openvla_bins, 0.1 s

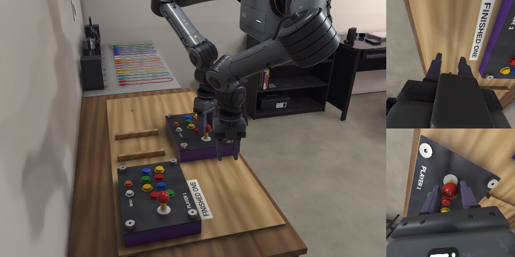R 50 -4 1314, 1 89 47, -65 36 -67, 43. L 108 84 1087, 0 89 46, -100 4 -8, 40. Base. Camera 720, 0 -89 -46

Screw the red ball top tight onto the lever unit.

128 128 128 128 127 127 74 128 128 128 128 128 128 108 128 128 128
